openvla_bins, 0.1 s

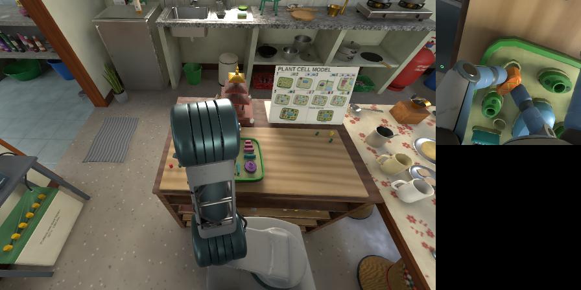R -58 96 767, 0 60 80, 42 -72 55, 14, tips 0 -16 157, 112 0 147, 0 17 158, -112 0 147. Base. Camera 742, 0 -60 -80

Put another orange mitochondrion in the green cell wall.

128 129 129 129 128 128 1 128 128 128 128 128 128 128 128 128 128 128 128 128 128 128
